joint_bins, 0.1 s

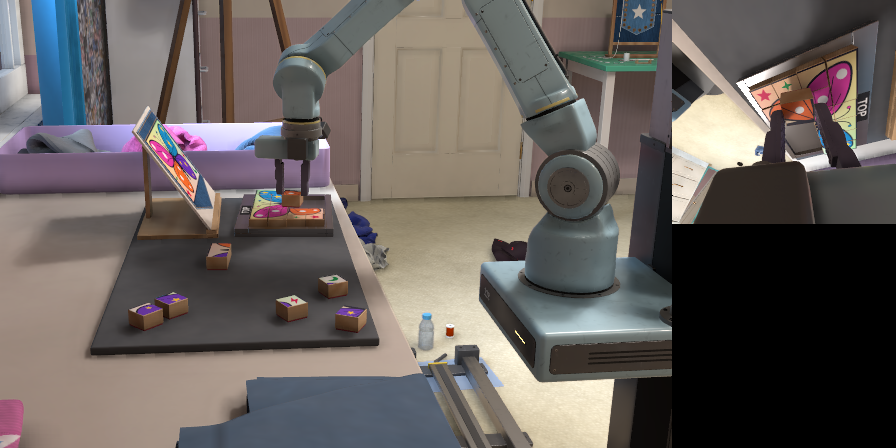R joints 36 26 25 110 -29 55 -92, 500 -129 89, 0 0 -100, 96 -27 0, 31. Torso joints 374. Camera 625 1346 482, -12 -95 -30, -99 12 1

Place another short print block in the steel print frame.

137 130 129 128 127 127 111 94 128
